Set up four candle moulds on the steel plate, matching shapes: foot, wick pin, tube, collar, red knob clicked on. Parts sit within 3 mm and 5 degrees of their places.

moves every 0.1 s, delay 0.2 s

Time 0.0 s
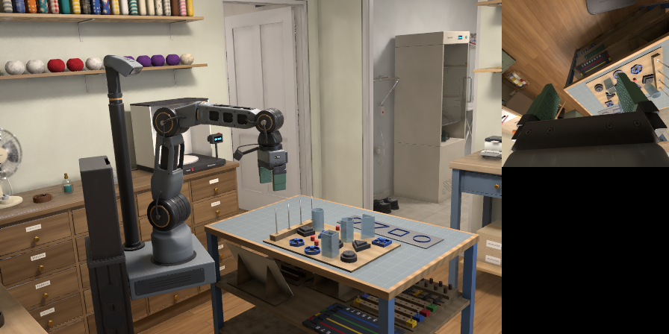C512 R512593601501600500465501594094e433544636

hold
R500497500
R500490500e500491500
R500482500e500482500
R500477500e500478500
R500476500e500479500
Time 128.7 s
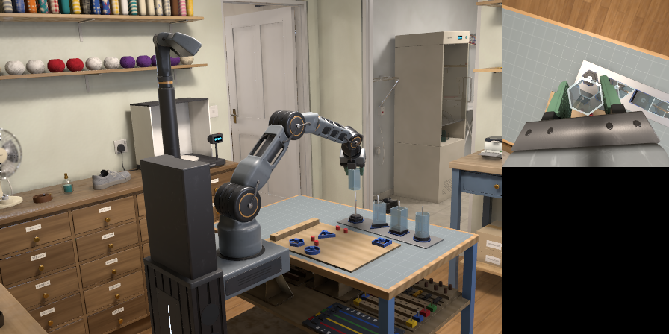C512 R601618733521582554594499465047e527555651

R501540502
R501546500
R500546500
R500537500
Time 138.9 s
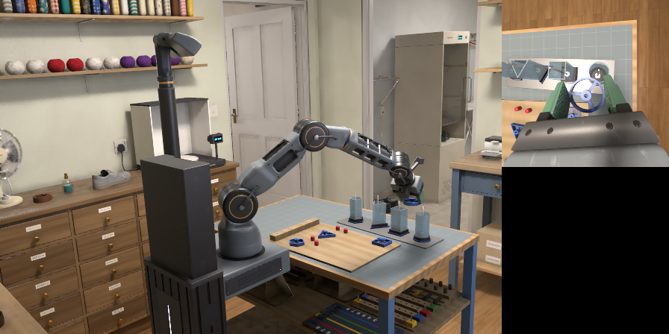C512 R645631672543576548574501433056e546565630

R505505500
R500502500
R499501500
hold
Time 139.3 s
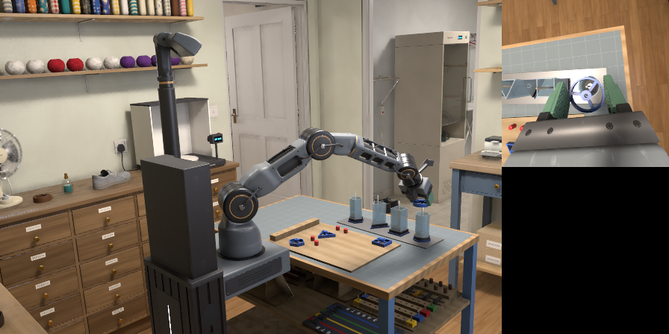C512 R650634673547576546570500429056e548568630

hold
hold
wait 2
R504503504
R507505507
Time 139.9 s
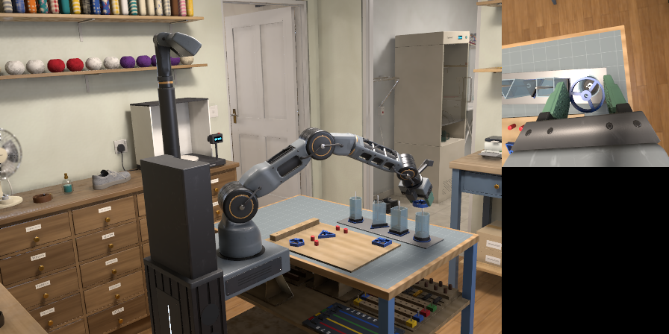C512 R650634673547576546570500429056e548568630

R506507507500500501500
R504507504
R502506501
R501505500
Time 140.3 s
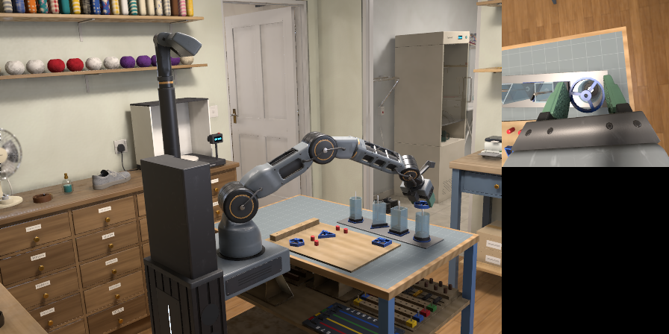C512 R652636675546576546570500429056e550572632

R500506500
R500509500
R500511500
R500511500
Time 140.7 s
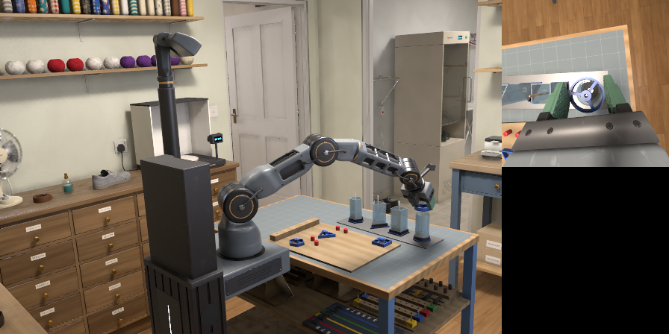C512 R652640675546576546570500429056e551574632

R500509500
R500507500
R500506499
R500506499
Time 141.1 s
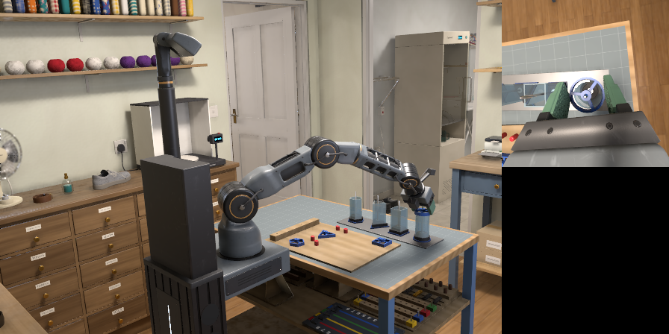C512 R652643675546576546570500429056e552576632

R500504500
hold
hold
R500502500500500500510
R500502500500500500509
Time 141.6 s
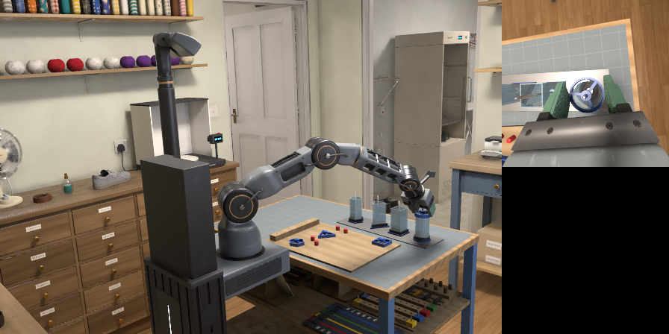C512 R652645675546576546570500429056e552576632

hold
hold
hold
hold
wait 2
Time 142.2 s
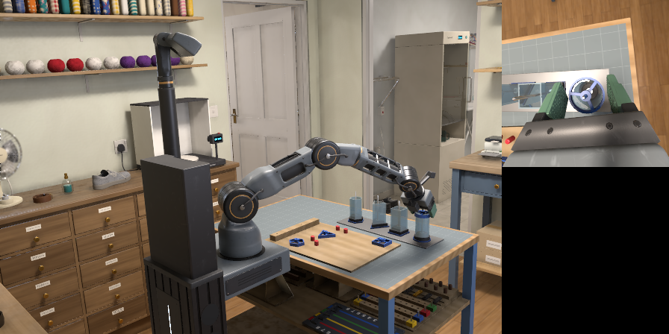C512 R652646675546576546570500429065e552576632

R500490500
R498481500499500500497
R491478499498500501500
R483483497498501503500
R472492495496502504500
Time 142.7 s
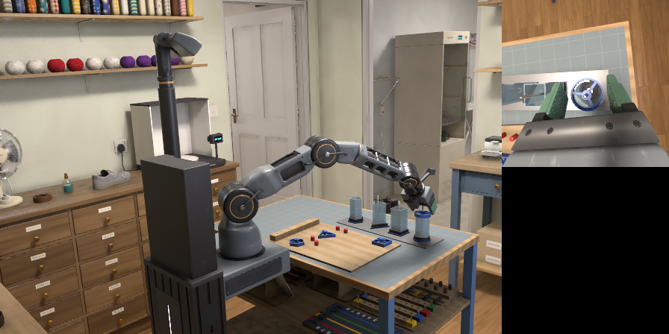C512 R652641675546576545570500429065e551574632

R462503494495502506500
R456512493494502507500
R454519491493502507500
R455524492493501506500
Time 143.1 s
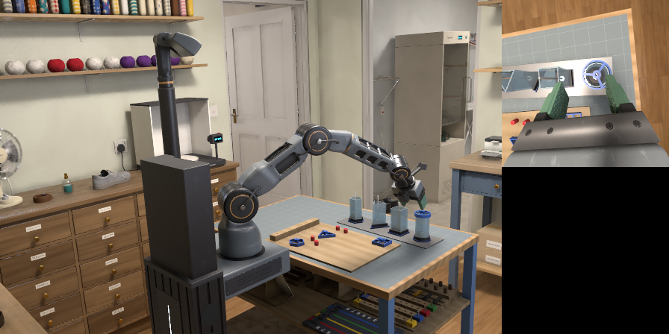C512 R641638673543581540569500427062e544563632

R457529493494501506500
R465532494495501506500
R473534495496501505500
R484529497
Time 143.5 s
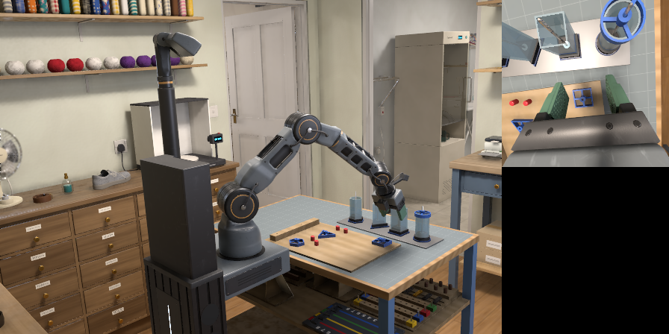C512 R620649670535588531567499426062e537555633

R493522499
R499513500
R500506500
hold
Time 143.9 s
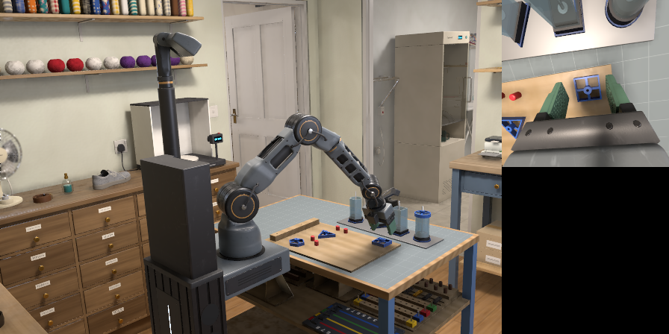C512 R614660669533590528566499425062e539557634

hold
R500508499
R501515499
R501518500500501500500
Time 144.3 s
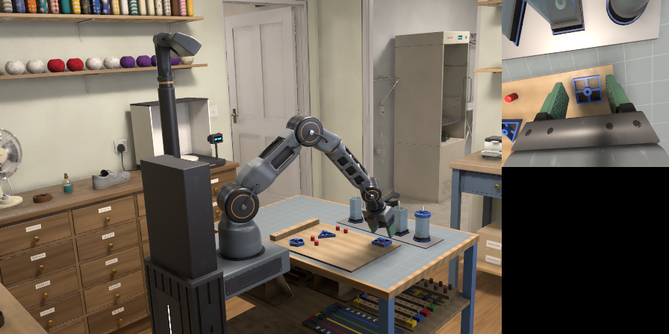C512 R614661669533590528566499425062e539557634

R500515500
R500509500
hold
hold
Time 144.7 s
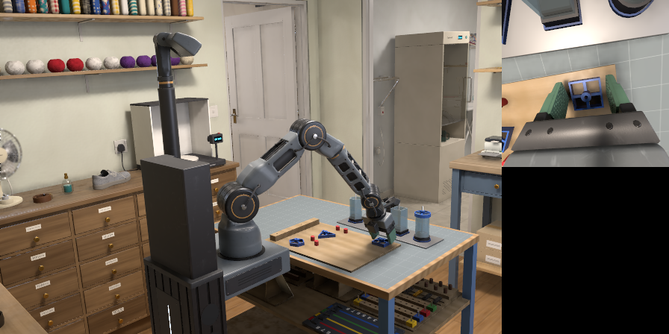C512 R614668669533590528566499425062e542562635

R500500500
hold
hold
R500500500500500500484
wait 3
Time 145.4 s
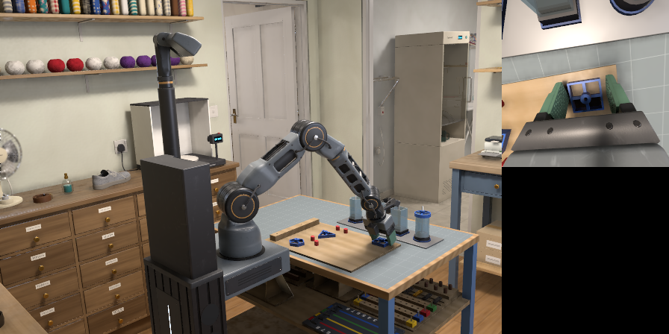C512 R614669668533590528566499425062e542562635

hold
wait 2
R500500500500500501494
hold
R500500500500500500500
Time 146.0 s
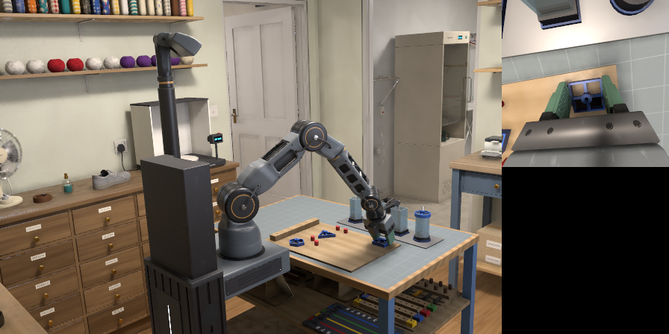C512 R614669668533590528566499425051e542562635

hold
hold
R500488500
R501475502
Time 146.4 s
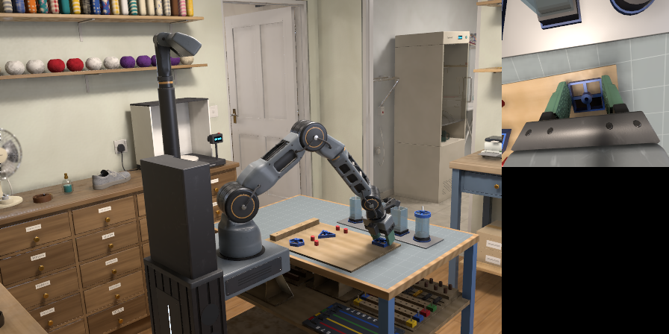C512 R614669669532590528566500425051e543562635

R505462507
R511455514
R517454521500501500500
R521458527
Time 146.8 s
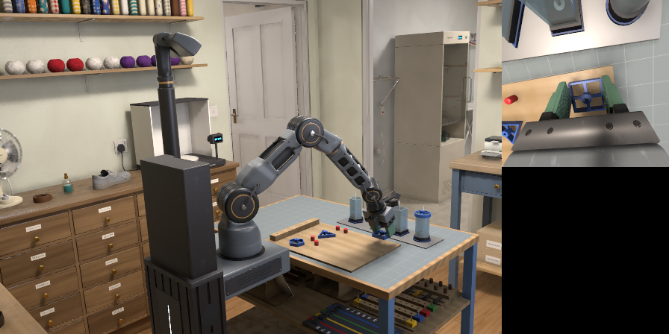C512 R616657671533590528566500425051e538556634

R524462532500502500500
R526467534
R526472533500502500500
R524481530
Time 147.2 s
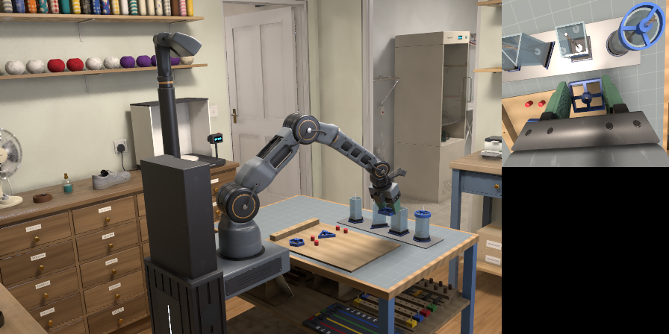C512 R623641681533590527564500424051e537557637

R518494523501501499500
R511505515501501499500
R506506507
R503504502
